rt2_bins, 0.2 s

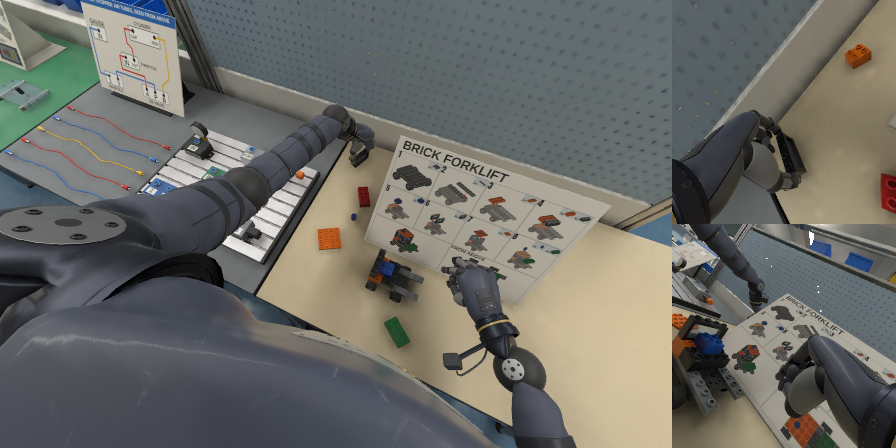R 389 -121 905, 52 37 -77, 63 44 64, 0, tips 21 44 80, 18 47 124, 6 44 75, -10 40 66, -22 39 59. L 693 210 832, 0 0 -100, -94 33 0, 39, tips 15 -10 125, 15 -83 126, 6 -44 70, -10 -40 62, -21 -39 56. Base. Head 25 62. Camera 108 27 1493, 43 20 -88, 42 -91 0

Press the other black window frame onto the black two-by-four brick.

0 128 128 128 128 128 128 255 128 128 128 128 128 128 128 128 128 128 128 128 128 128 128 128 128 137 128 128 128 192 128 128 128 127 129 127 128 128 126 128 128 127 127 128 127 128 128 128 128 128
